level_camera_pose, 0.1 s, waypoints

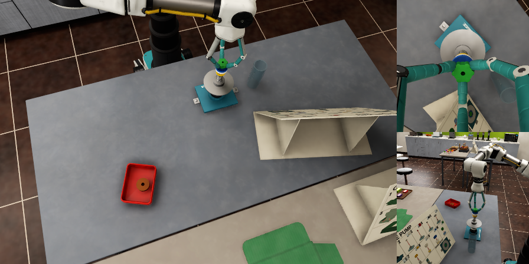R 110 754 545, 0 100 0, 84 0 55, 22, tips 0 -17 199, 16 8 199, -15 8 199. Base. Camera 1791, 4 93 37, 100 -4 0
R527688386500600500584500555022t500500500i500500500m500500500 B500500500

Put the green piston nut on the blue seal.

R528689386500600500582500557024t500499500i501500501m499500500
